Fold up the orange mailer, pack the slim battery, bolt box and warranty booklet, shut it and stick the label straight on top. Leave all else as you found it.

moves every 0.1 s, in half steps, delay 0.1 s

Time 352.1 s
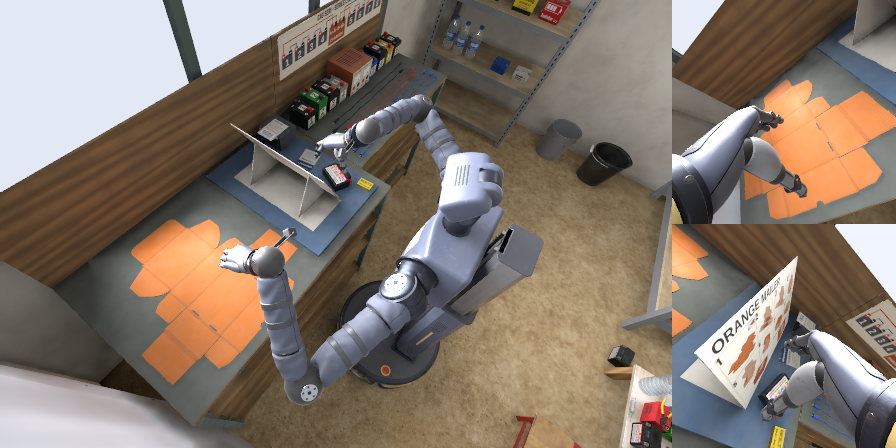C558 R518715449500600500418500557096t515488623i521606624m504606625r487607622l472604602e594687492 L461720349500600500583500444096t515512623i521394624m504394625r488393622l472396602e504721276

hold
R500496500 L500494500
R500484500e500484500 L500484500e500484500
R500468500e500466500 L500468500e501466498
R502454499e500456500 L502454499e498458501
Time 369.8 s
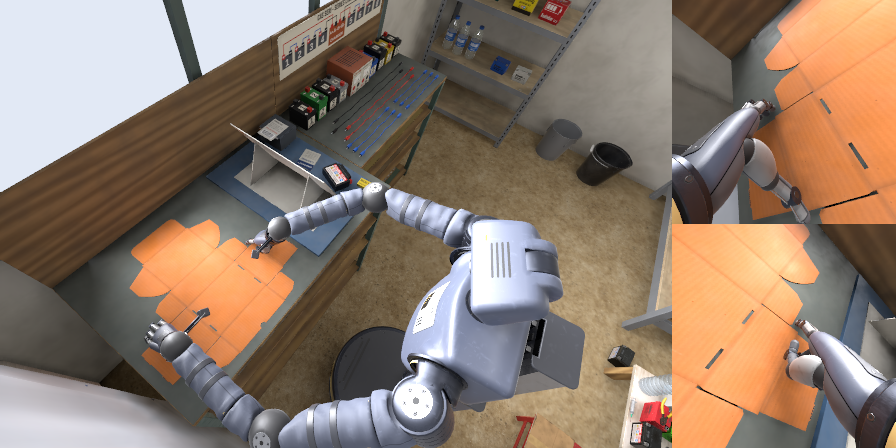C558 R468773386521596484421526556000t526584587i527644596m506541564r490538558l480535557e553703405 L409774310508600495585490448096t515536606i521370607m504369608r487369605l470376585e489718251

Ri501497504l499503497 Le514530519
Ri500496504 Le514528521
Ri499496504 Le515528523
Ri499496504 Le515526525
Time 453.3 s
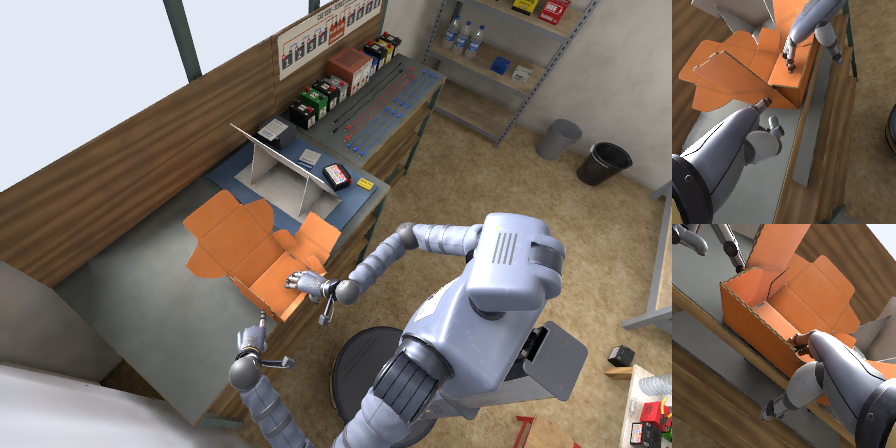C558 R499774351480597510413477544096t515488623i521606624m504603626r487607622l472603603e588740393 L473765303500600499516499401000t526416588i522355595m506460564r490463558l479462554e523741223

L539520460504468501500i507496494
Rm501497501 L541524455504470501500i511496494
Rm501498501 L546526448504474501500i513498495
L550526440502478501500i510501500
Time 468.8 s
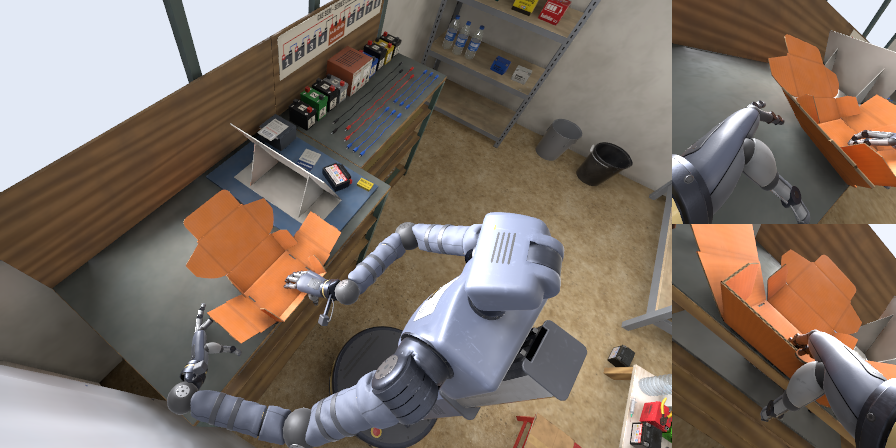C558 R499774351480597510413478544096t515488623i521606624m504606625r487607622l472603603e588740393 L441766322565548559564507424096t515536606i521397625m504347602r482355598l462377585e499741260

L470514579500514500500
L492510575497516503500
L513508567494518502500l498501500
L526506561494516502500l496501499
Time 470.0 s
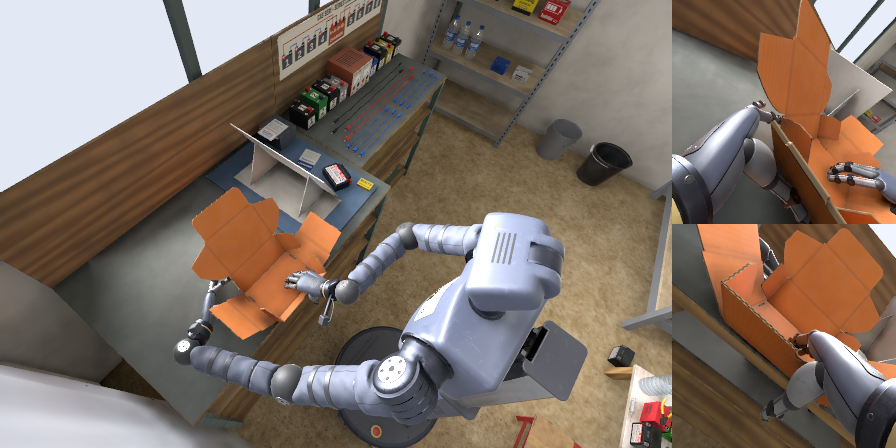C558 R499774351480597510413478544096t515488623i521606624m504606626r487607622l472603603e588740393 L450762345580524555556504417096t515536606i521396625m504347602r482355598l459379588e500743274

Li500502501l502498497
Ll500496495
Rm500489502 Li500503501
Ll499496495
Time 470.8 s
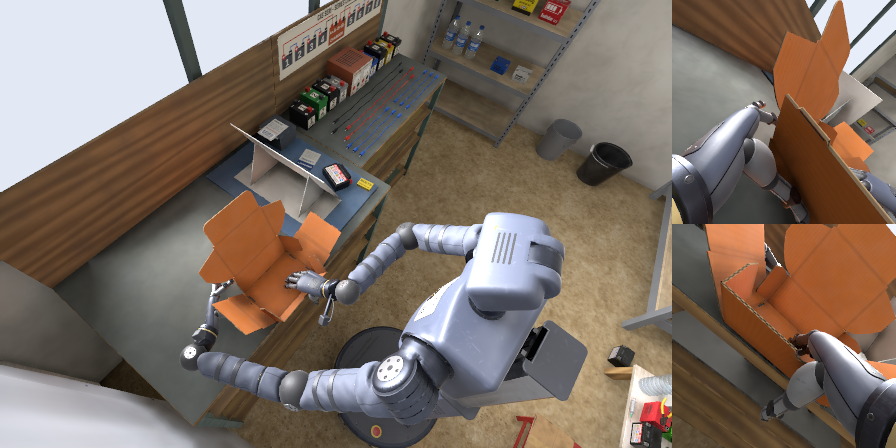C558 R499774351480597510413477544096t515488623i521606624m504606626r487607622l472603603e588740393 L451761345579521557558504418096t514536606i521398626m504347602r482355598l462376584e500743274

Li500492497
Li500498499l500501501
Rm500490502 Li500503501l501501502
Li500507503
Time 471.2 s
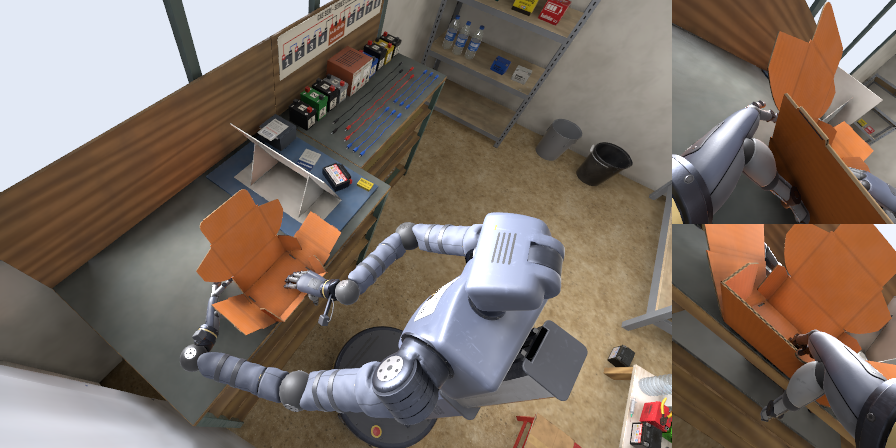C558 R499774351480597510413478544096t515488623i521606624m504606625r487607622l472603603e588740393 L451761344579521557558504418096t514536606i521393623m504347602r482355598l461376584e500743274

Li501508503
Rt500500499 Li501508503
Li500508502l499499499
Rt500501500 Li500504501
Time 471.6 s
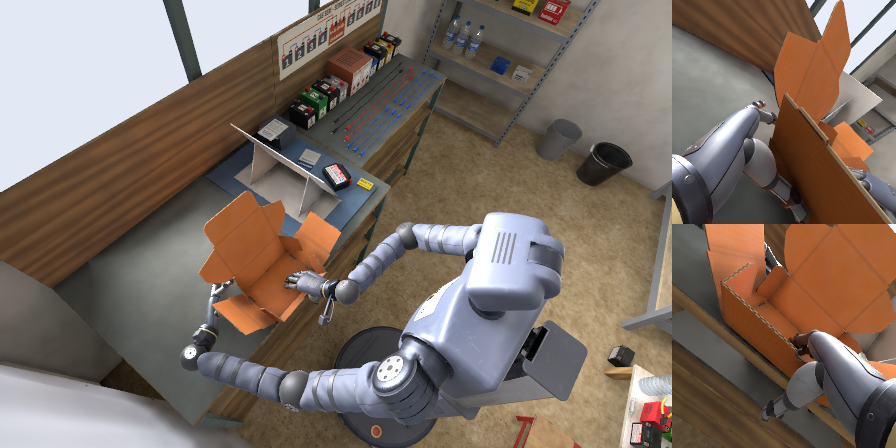C558 R499774351480597510413478544096t515488623i521606624m504606625r487607622l472603603e588740393 L451761344579521557558504418096t514536606i522399626m504347602r482355598l462376585e500743274

Rm499490502 Li499500500
Rt500502500 Li499497499
Rt500503500 Li498494498
Rt500503500 Li498492497
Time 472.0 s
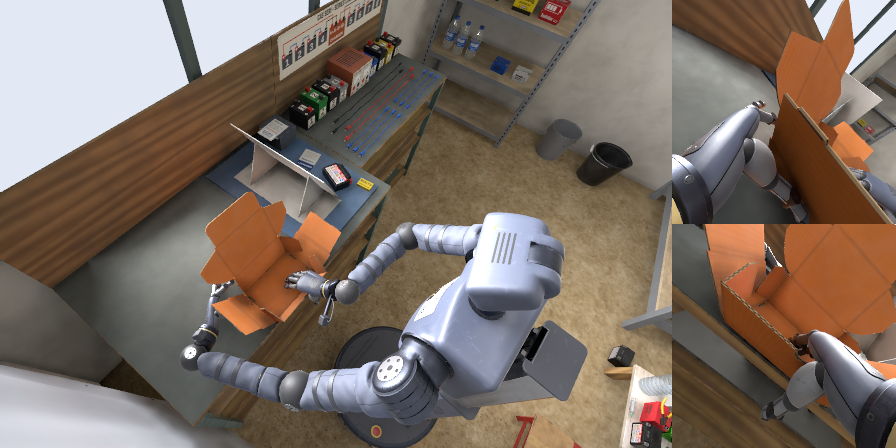C558 R499774351480597510413478543096t515490623i521606624m504606625r487607622l472603603e588740393 L451761344579521557558504418096t514536606i521399626m504347602r482355598l461376584e500743274

Rt500499500 Li500495498
Rt500497500
Li502504502
Li503508503
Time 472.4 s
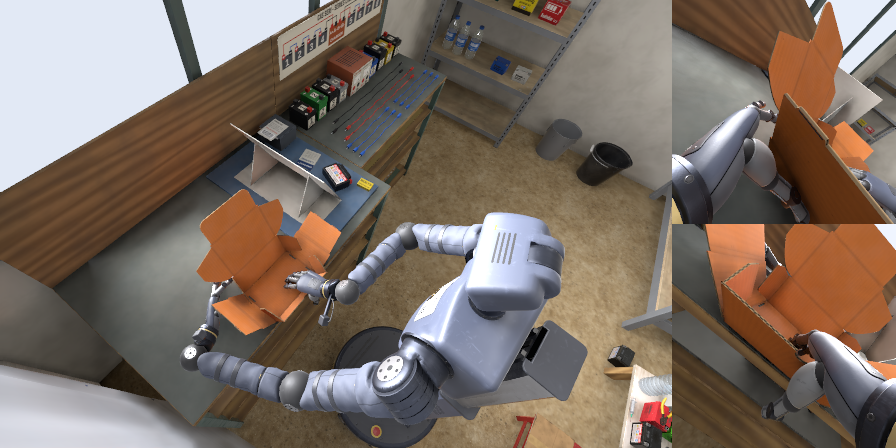C558 R499774351480597510413478543096t515489623i521606624m504606625r487607622l472603603e588740393 L451761344580521557558504418096t514536606i520393623m504347602r482355598l461376584e500743274

Rm500490502 Li504508503
Li503508503
Li501507502
Li498503501
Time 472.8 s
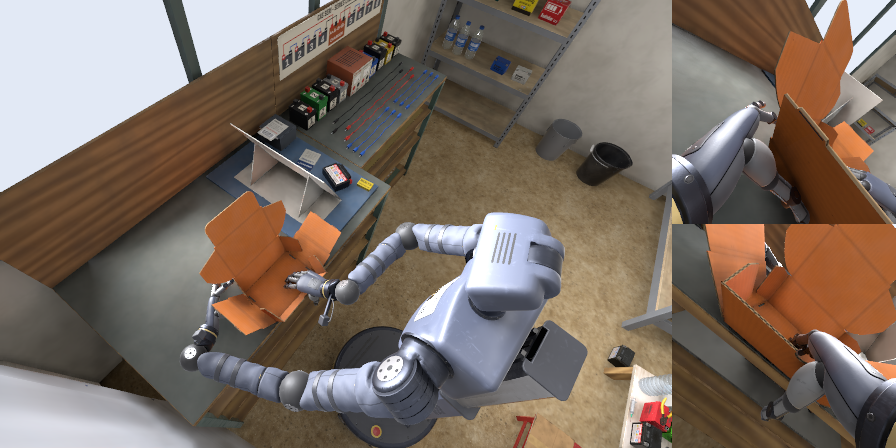C558 R499774351480597510413478543096t515488623i521606624m504606625r487607622l472603603e588740393 L451761344579521557558504418096t514536606i524401626m504347602r482355598l461376584e500743274

Li495496498
Li493489496
Li493489496
Li497490496
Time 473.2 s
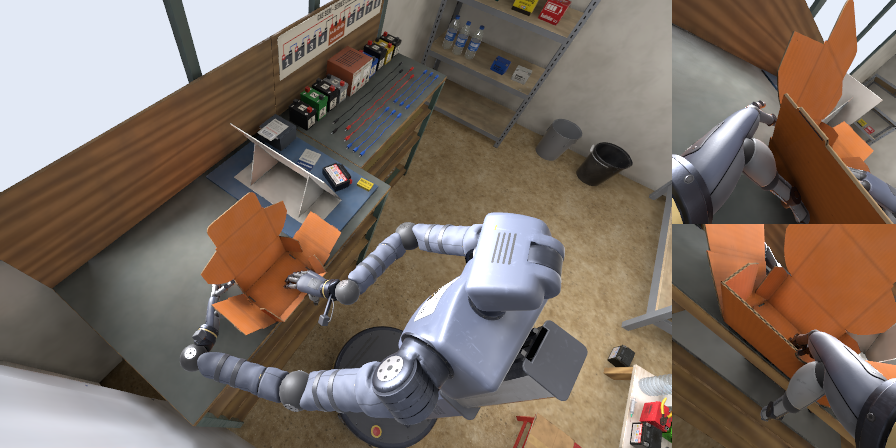C558 R499774351480597510413478543096t515488623i521606624m504606625r487607622l472603603e588740393 L451761344579521557558504418096t514536606i518398625m504347602r482355598l461376584e500743274

Rm500490503 Li503498500
Li508504502
Li509508503
Li509511503
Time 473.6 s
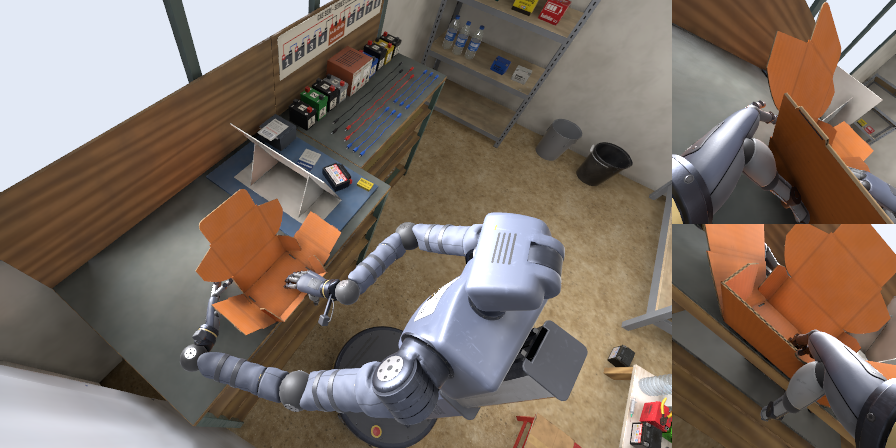C558 R499774351480597510413478543096t515488623i521606624m504606626r487607622l472603603e588740393 L451761344580521557558504418096t514536606i521394624m504347602r482355598l461376584e500743274

Li506510503
Li502506502
Li495503501
Rm500490501 Li491495498
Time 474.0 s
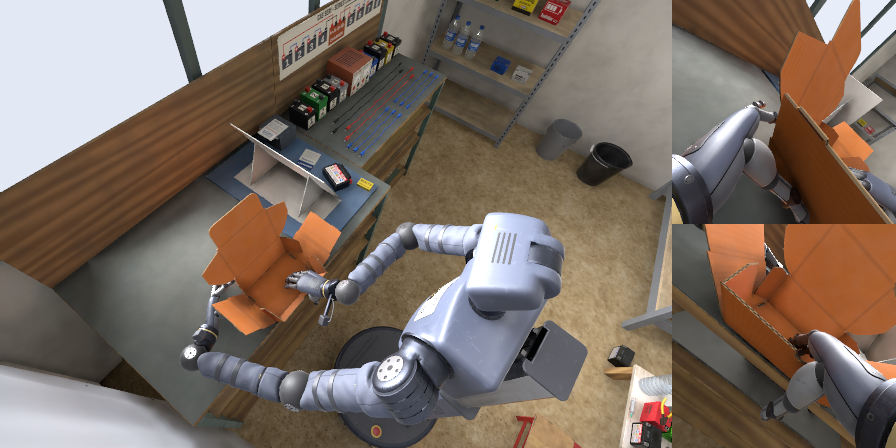C558 R499774351480597510413478543096t515488623i521606624m504606626r487607622l472603603e588740393 L451761344579521557558504418096t514536606i527403627m504347602r482355598l461376584e500743274

Li491489496
Li491486495
Rt500500501 Li495489496
Li502498499
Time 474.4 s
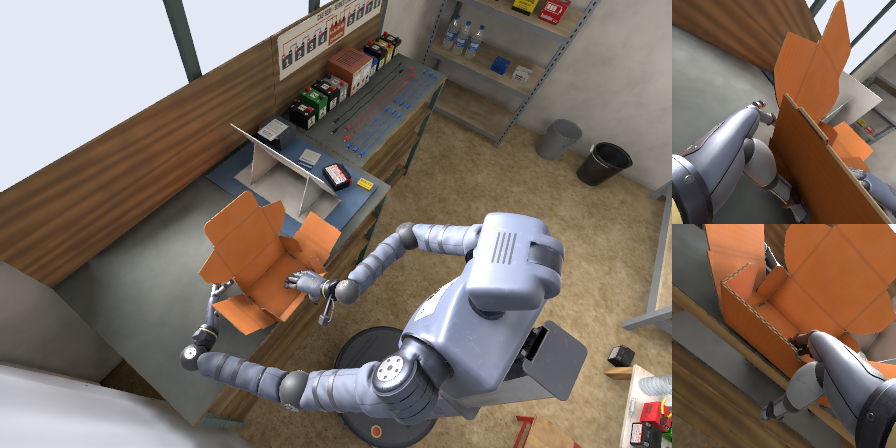C558 R499774351480597510413478543096t515488623i521606624m504606625r487607622l472603603e588740393 L451761344579521557558504418096t514536606i516393623m504347602r482355598l461376584e500743274

Li508506503
Li509509504
Li509509503
Li508507502
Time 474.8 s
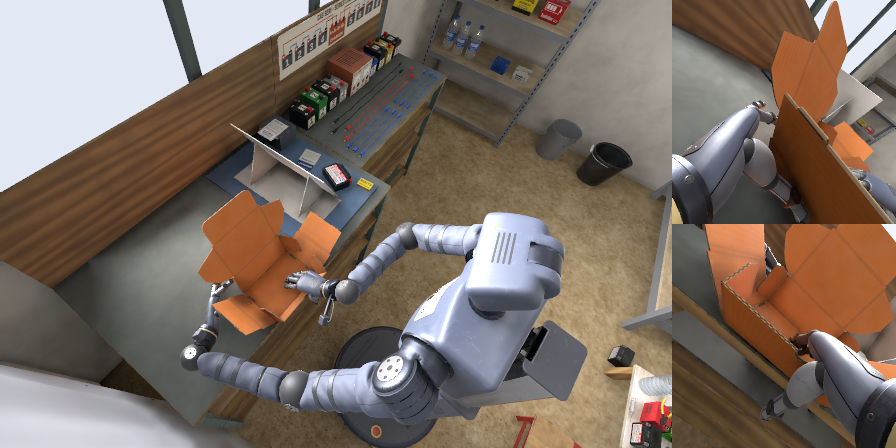C558 R499774351480597510413478543096t515488623i521606624m504606625r487607622l472603603e588740393 L451761344579521557558504418096t514536606i522398625m504347602r482355598l461376584e500743274

Rt499499499 Li504503501
Li498497499
Li491492497
Li491492497
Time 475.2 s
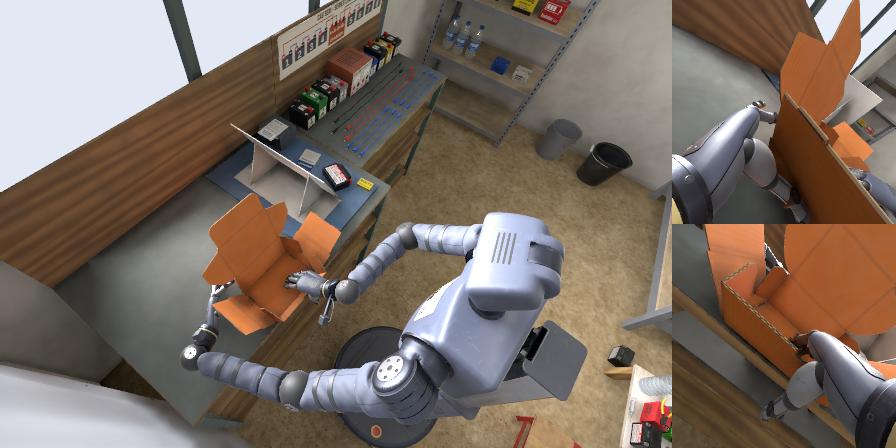C558 R499774351480597510413478543096t515488622i521606624m504606625r487607622l472603603e588740393 L451761344579521557558504418096t514536606i526401626m504347602r482355598l461376584e500743274

Rt501501501m500490502 Li491492497
Li492493496
Li499498499
Li504502501
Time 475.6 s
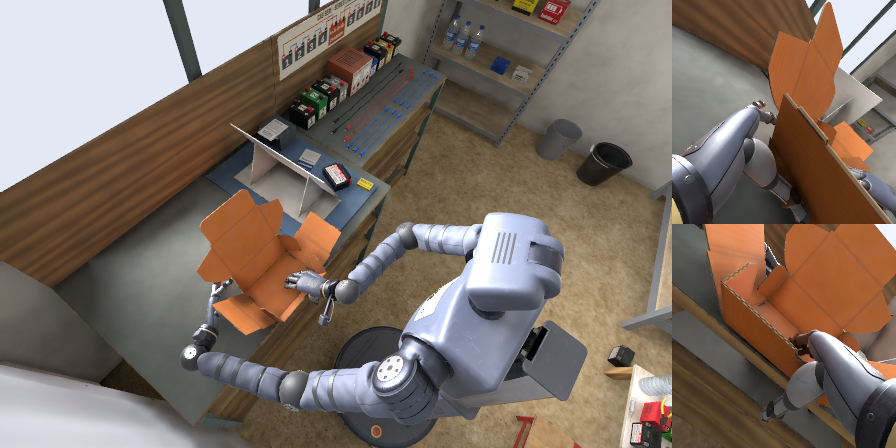C558 R499774351480597510413478543096t515488623i521606624m504606625r487607622l472603603e588740393 L451761344579521557558504418096t514536606i514392623m504347602r482355598l461376584e500743274

Rt500499500m500490503 Li509507503
Rt500499500 Li509508503
Li509508503
Li507508503
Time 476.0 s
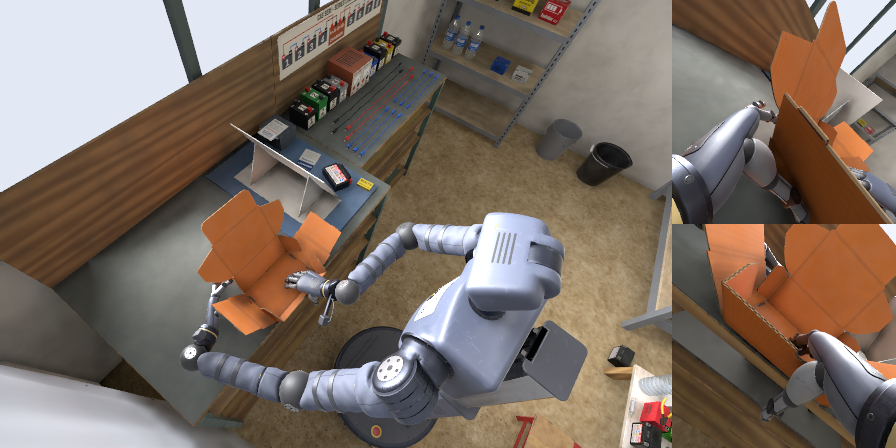C558 R499774351480597510413478544096t515488623i521606624m504606626r487607622l472603603e588740393 L451761344579521557558504418096t514536606i523398625m504347602r482355598l461376584e500743274

Rm500490502 Li502508502
Li496504501
Li491494498
Li491488496
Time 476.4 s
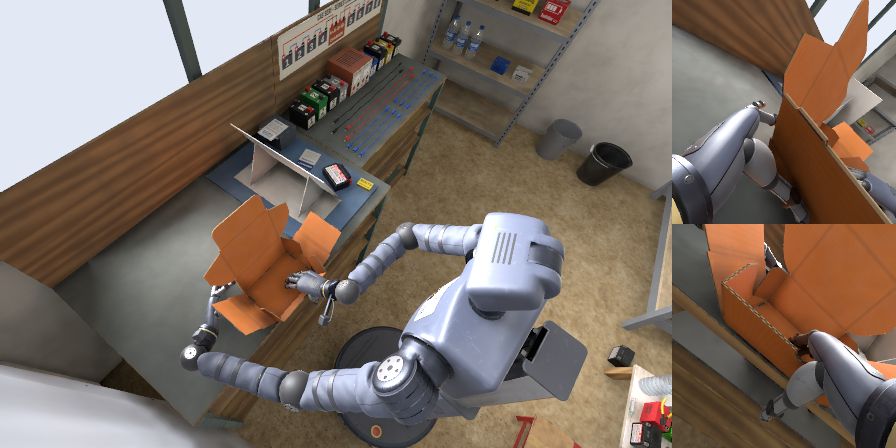C558 R499774351480597510413478544096t515488623i521606624m504606626r487607622l472603603e588740393 L451761344579521557558504418096t514536606i525406628m504347602r482355598l461376584e500743274

Rm500490501 Li492489496
R501512502492502486500 L507498496501496498500i495492497
R501506502487502477500 L516494491503492495500i499492497
R499504502486502471500 L522492490503488495500i506492497
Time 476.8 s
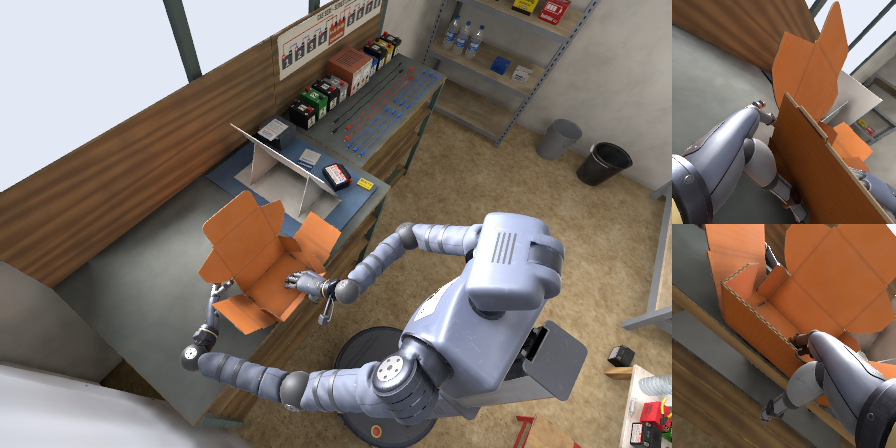C558 R499774351484598508412482545096t515488623i521606624m504606625r487607622l472603603e586739393 L452760344579519559559504420096t514536606i515395624m504347602r482355598l461376584e504746272

R499504502486502471500 L521492488503486495500i510496499
R499504502486504471500e476484494 L524492489502486493500i510501501
R499504502486504471500 L523494494500486492500i510505502
R499504504484502471500 L515496496500490494500i507509503
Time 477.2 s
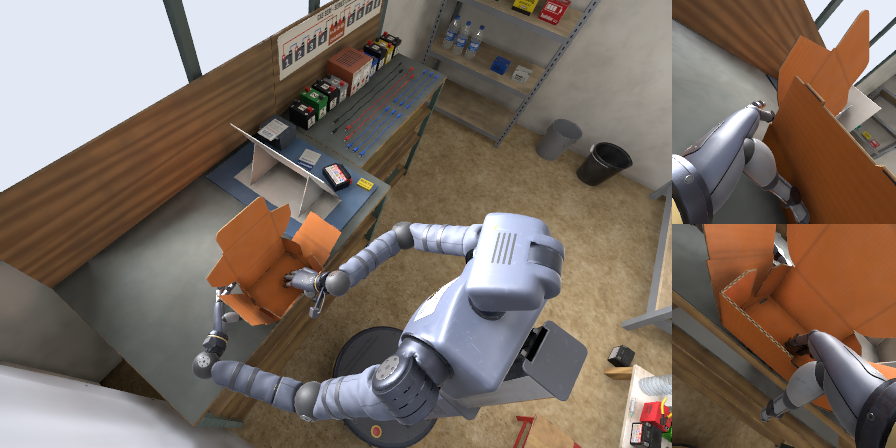C558 R498770351502600499412502547096t515487623i521606624m504605625r487607622l472603603e581735391 L458758341572515568569501427096t514536606i525391623m504347602r482355598l461376584e514753267

R499506502484502471500m500492503e475478499 Lt501500500i503510503
R497506503486502471500t499501500m500493503e470466504 Lt502500501i499508503
R499508504486502471500m500494503e470464504 L499502502500500500500
R502512501488502479500m500496502e484478502
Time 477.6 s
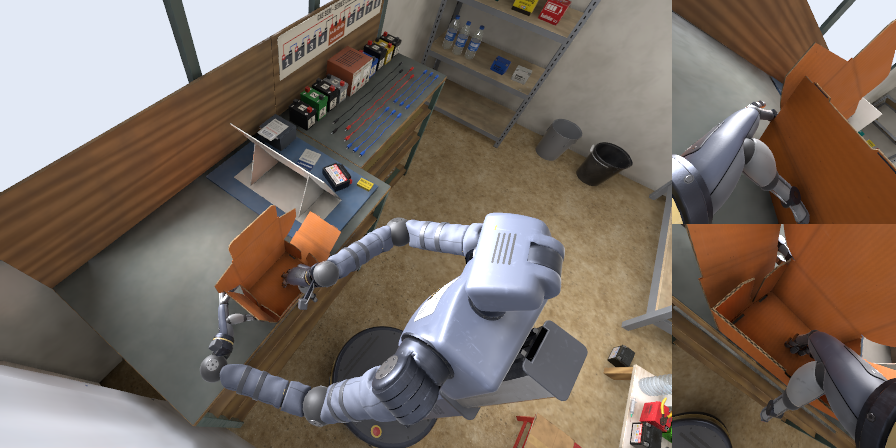C558 R497768351517598490414520547096t515488623i521606624m504603625r487607622l472603603e575728392 L458758341571514569570501428096t514536606i528397625m504347602r482355598l461376584e516754266

R506516500m500497502
Rm500498502
Rm501498502
Rm501499502
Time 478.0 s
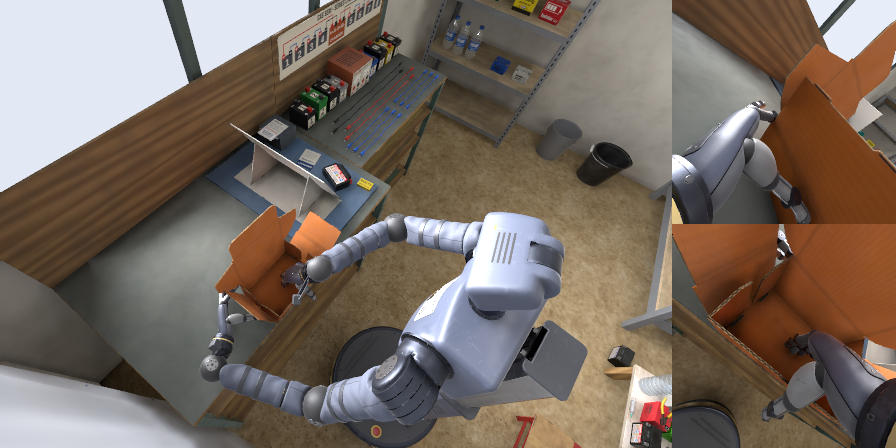C558 R497767351519598489415522547096t514488623i521606624m504603626r487607622l472603603e574727393 L458758341571514569570501428096t515536607i528397625m504347602r482355598l461376584e516754266

Rt501500500m501500502
Rt501501500
Rm500501502
Rt501502500m500502502
Rt500502500m500502501
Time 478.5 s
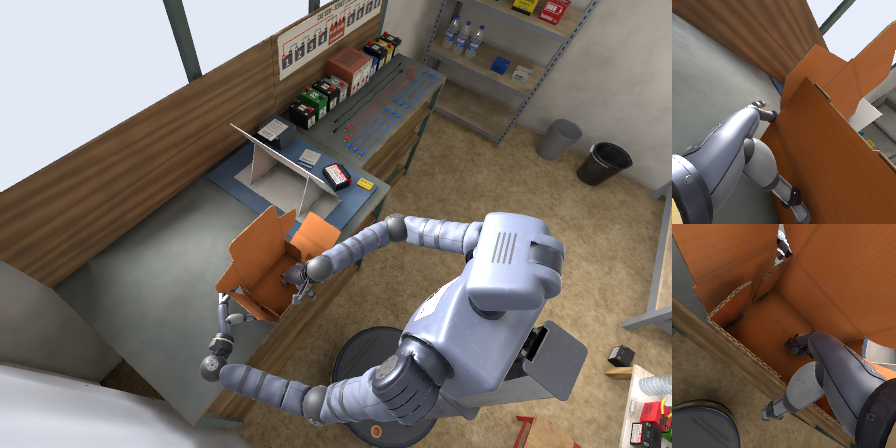C558 R497767351519598489415522547096t516489623i521606624m504603626r487607622l472603603e574727393 L458758341571514569570501428096t515536607i528397625m504347602r482355598l461376584e516754266

Rt500504501m500503501
hold
Rm501504501
Rm501504500
Rm501505500
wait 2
Rt500501500m501505500
Rm501506500
Rt500502501
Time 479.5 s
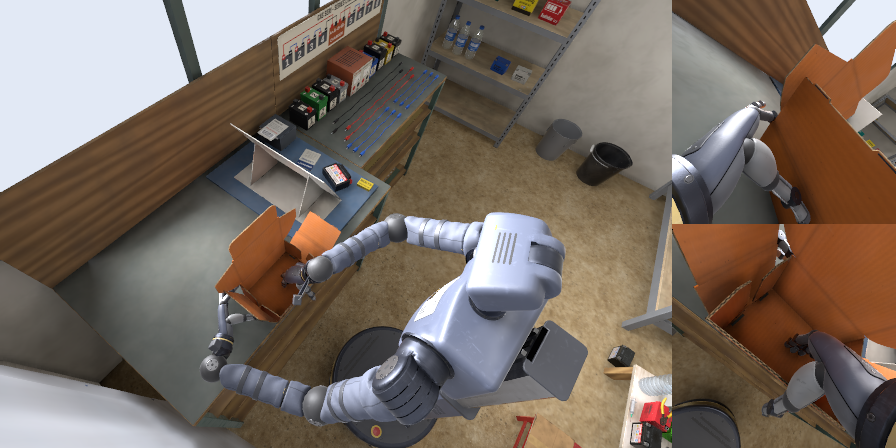C558 R497767351519598489415522547096t516493624i521606624m504604626r487607622l472603603e574727393 L458758341571514569570501428096t515536607i528397625m504347602r482355598l461376584e516754266

Rt500501501
Rt500501500m500507499
Rt501500500m500507500
hold
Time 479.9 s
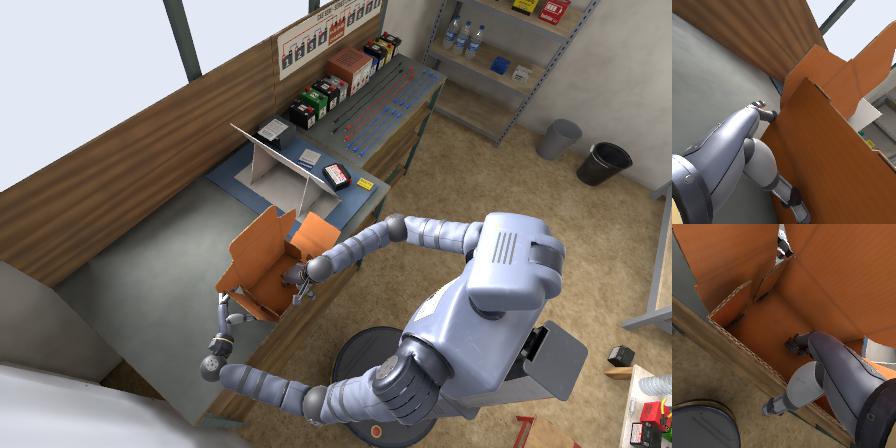C558 R497767351519597489415522547096t516494624i521606624m504605625r487607622l472603603e574727393 L458758341571514569570501428096t515536607i528397625m504347602r482355598l461376584e516754266

Rt500499500
Rm501507500
Rm501508500
Rt500502500
Rt500501500
Rt500502500
Rt500502501m501509500
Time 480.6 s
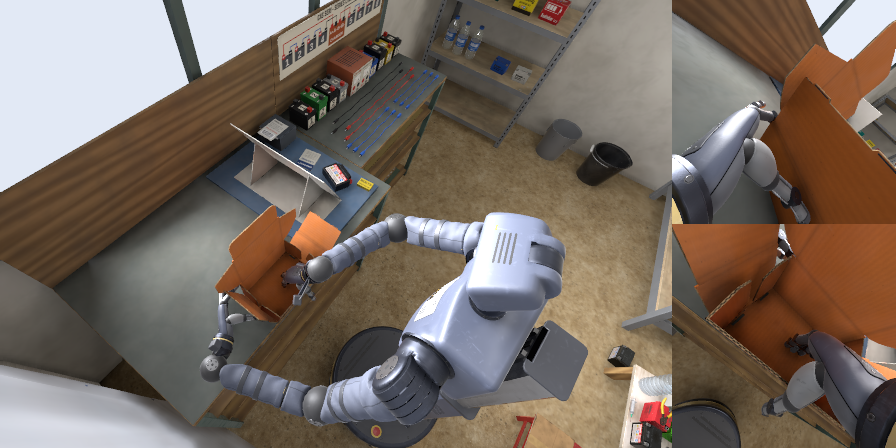C558 R497767351519597489415522547096t516493624i521606624m504605625r487607622l472603603e574727393 L458758341571514569570501428096t515536607i528397625m504347602r482355598l461376584e516754266

Rt500501500
Rm501509499
Rm501509499
hold
Rm501510499
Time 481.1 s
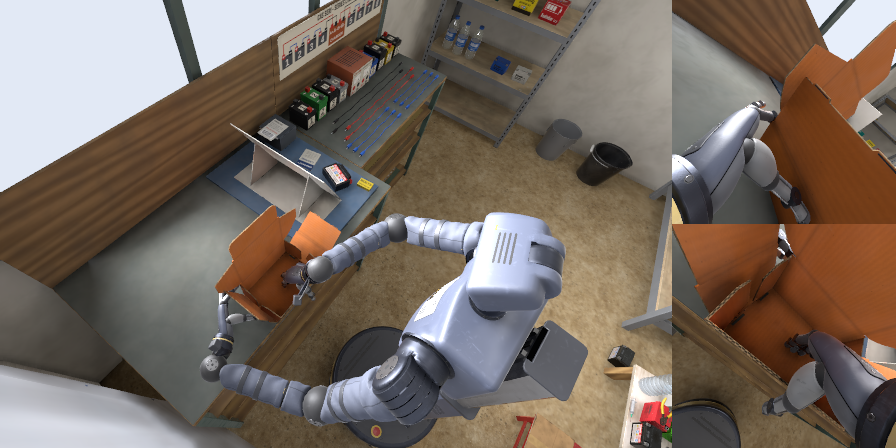C558 R497767351519597489415522547096t516494624i521606624m504606625r487607622l472603603e574727393 L458758341571514569570501428096t515536607i528397625m504347602r482355598l461376584e516754266

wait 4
Rm501510499
Rm501511499
hold
Rt499501501
hold
Rt499501500
R501520504t500501500
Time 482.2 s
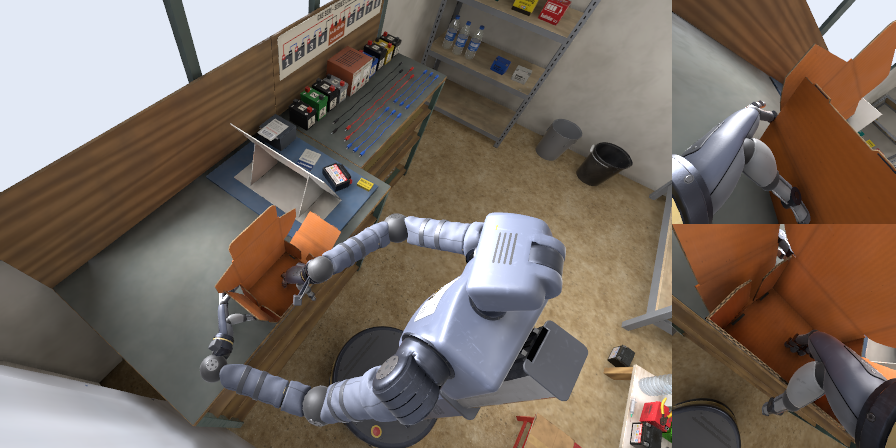C558 R497767351519597489415522547096t515494624i521606624m504606625r487607622l472603603e574727393 L458758341571514569570501428096t515536607i528397625m504347602r482355598l461376584e516754266

Rt500500499
Rt501500500m501511498
Rm501512498
hold
Rt500499500
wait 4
Rt500501500
Rm501513498
Rt499500499
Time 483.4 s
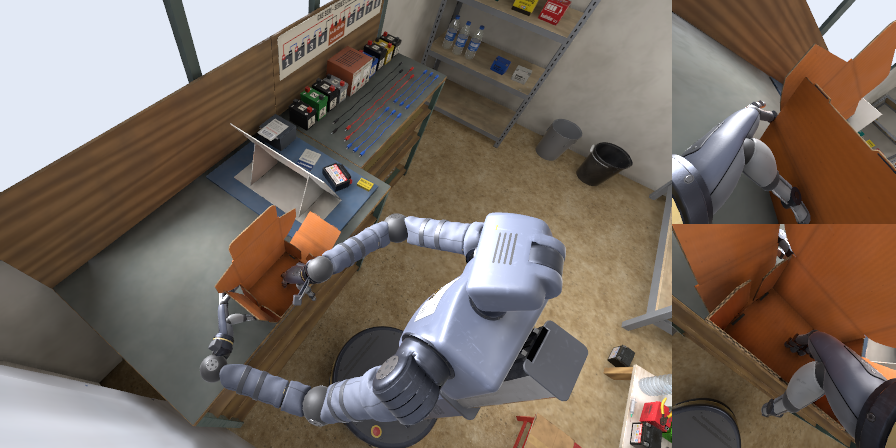C558 R497767351519597489415522547096t516493624i521606624m504606625r487607622l472603603e574727393 L458758341571514569570501428096t515536607i528397625m504347602r482355598l461376584e516754266

hold
hold
hold
hold
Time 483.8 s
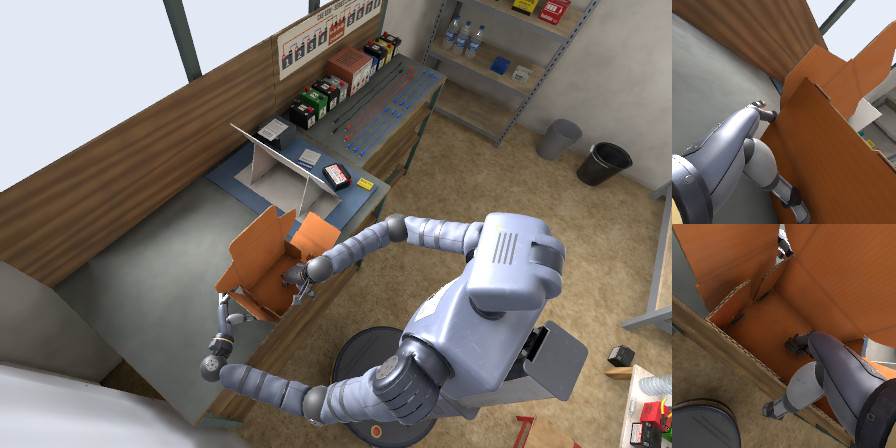C558 R497767351519597489415522547096t516492623i521606624m504606625r487607622l472603603e574727393 L458758341571514569570501428096t515536607i528397625m504347602r482355598l461376584e516754266

Rm500513498
hold
Rt501500500
hold
Rm501514498
hold
hold
Rt500500501
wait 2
Rt500501500
hold
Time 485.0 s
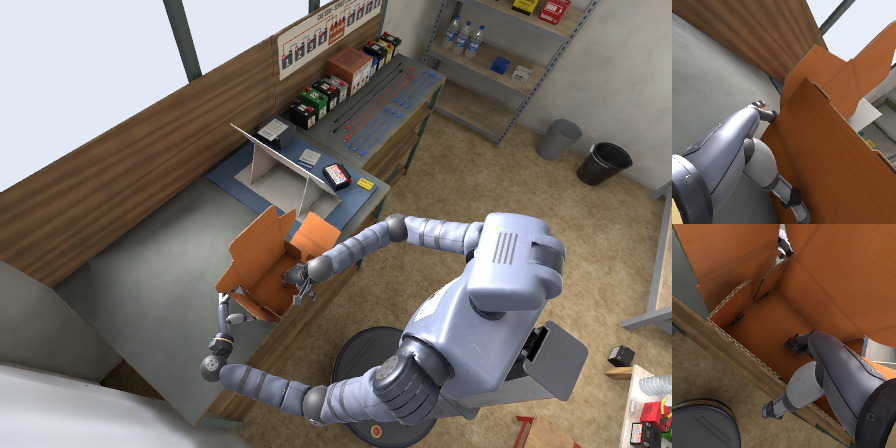C558 R497767351519597489415522547096t516492623i521606624m504606625r487607622l472603603e574727393 L458758341571514569570501428096t515536607i528397625m504347602r482355598l461376584e516754266

hold
hold
Rm501514498
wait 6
Rt499500500
hold
hold
hold
hold
Rm501515497
Rt500501500
hold
hold
Rm502515497
hold
hold
Rt501500500
R499520504
R496520507m501515497
R491520511e493490504
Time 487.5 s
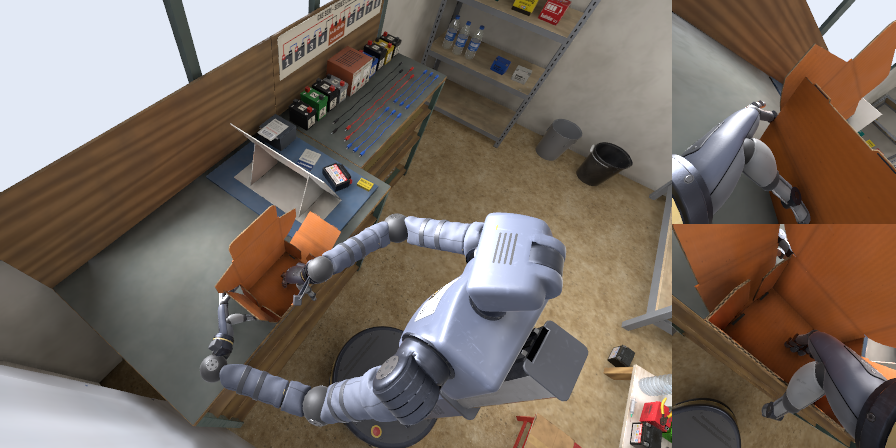C558 R497767351519597489415523547096t516492623i521606624m504606625r487607622l472603603e574727392 L458758341571514569570501428096t515536607i528397625m504347602r482355598l461376584e516754266

R489520513e490482509
R490520515e491484507
R490518515e493486504
R491518513e492488502
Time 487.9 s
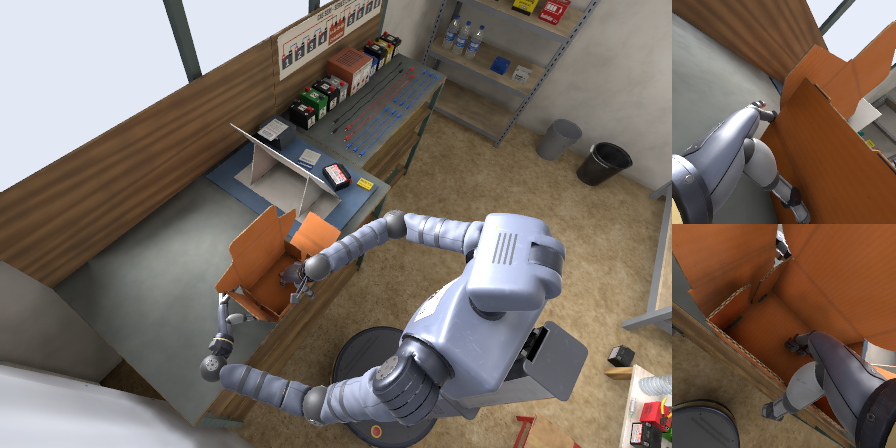C558 R495767353520597488415523547096t516492623i521606624m505607625r487607622l472603603e572722395 L458758341571514569570501428096t515536607i528397625m504347602r482355598l461376584e516754266

Rt499501500
R498520509m499512498
hold
R502520506m499508499
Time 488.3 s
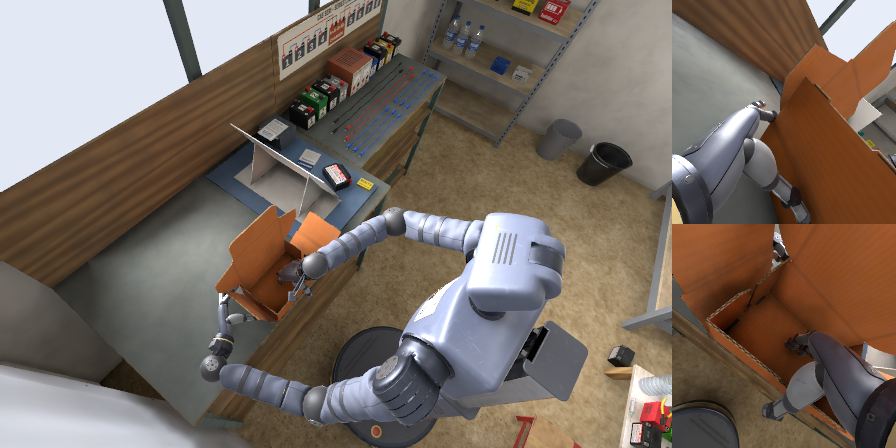C558 R494767353520597488415523547096t515492623i521606624m505612624r487607622l472603603e571721395 L458758341571514569570501428096t515536607i528397625m504347602r482355598l461376584e516754266

Rm499505499
Rt500500501
Rm499502500
Rm499500501
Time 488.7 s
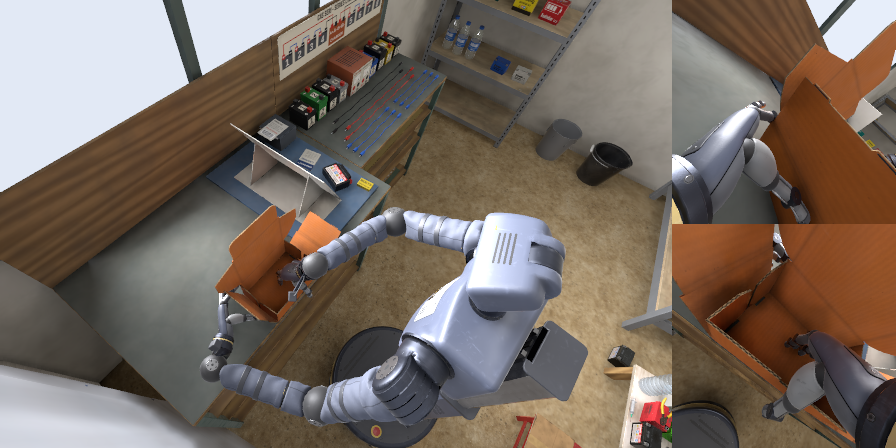C558 R494767353520597488415523547096t515490623i521606624m505614624r487607622l472603603e571721395 L458758341571514569570501428096t515536607i528397625m504347602r482355598l461376584e516754266

Rm499499501
Rm499497501
Rm499496501
Rm499495502
Rm498494502
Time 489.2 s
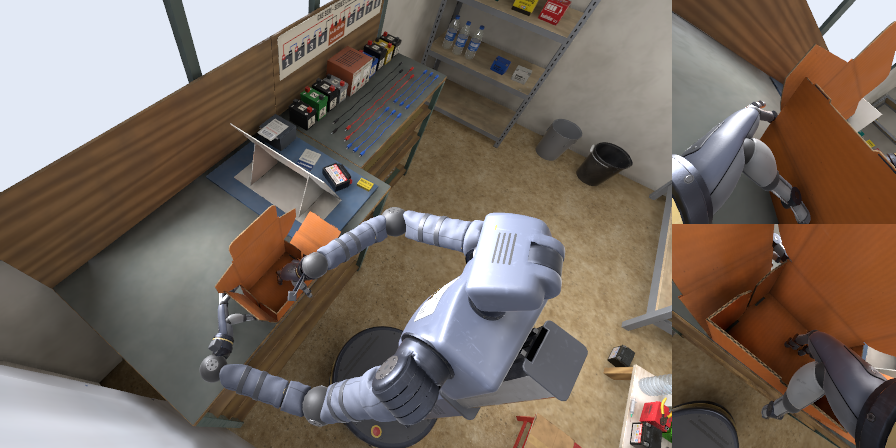C558 R493767354519597488414523547096t515491623i521606624m504612624r487607622l472603603e571721395 L458758341571514569570501428096t515536607i528397625m504347602r482355598l461376584e516754266

Rt501502500m498493502
Rm498492503
R505518505498502492500m498491503
Rm499490503
Rm498490503
Rm498489503
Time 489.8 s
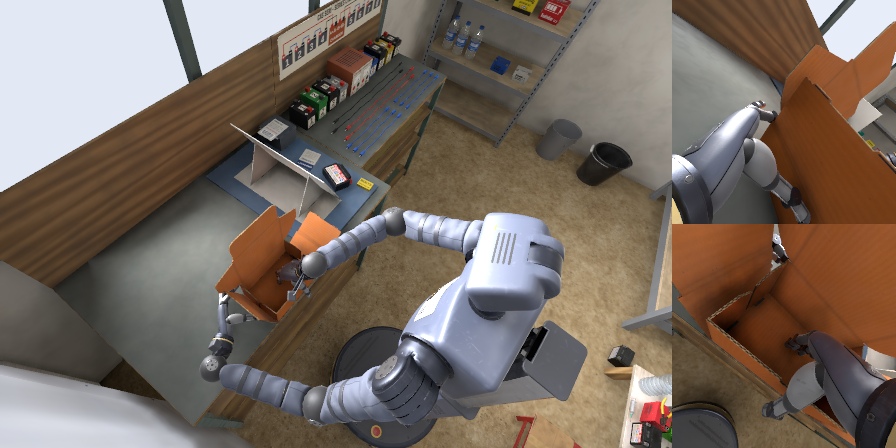C558 R493767354519597488414523546096t516492623i521606624m504611624r487607622l472603603e571721395 L458758341571514569570501428096t515536607i528397625m504347602r482355598l461376584e516754266

Rm498488503
Rm498487503
hold
Rm499489502
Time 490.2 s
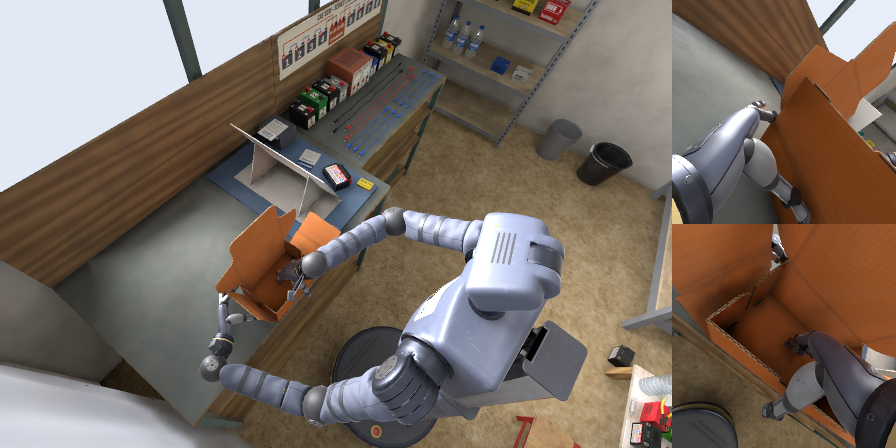C558 R493767354519597489414523547096t516492623i521606624m503606626r487607622l472603603e571721395 L458758341571514569570501428096t515536607i528397625m504347602r482355598l461376584e516754266

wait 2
Rm500494501
hold
Rm501495502
Rm501496502
hold
Rt499501500
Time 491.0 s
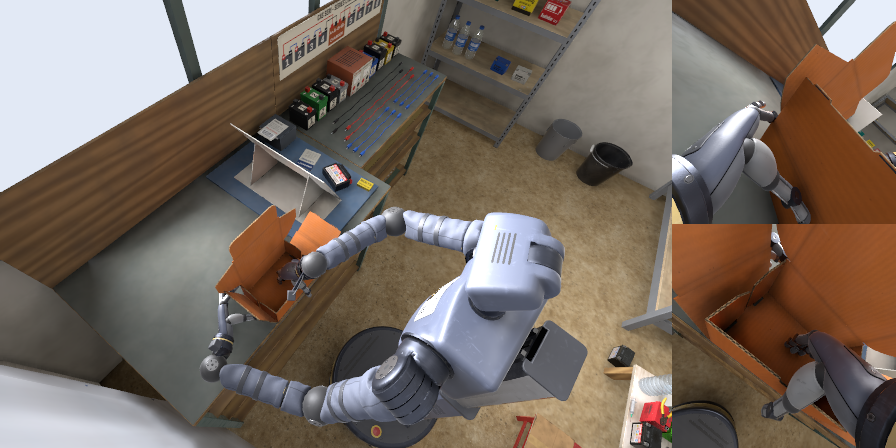C558 R493767354520597488415523547096t515492623i521606624m504604626r487607622l472603603e571721395 L458758341571514569570501428096t515536607i528398625m504347602r482355598l461376584e516754266

Rm500497501
hold
Rm500498501
hold
Rm501499502
hold
hold
Rm501500501
hold
Rm501501501
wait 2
Rm500502501
Rm500502500
hold
Rm501503500
Rt500500501
hold
Rm501503501
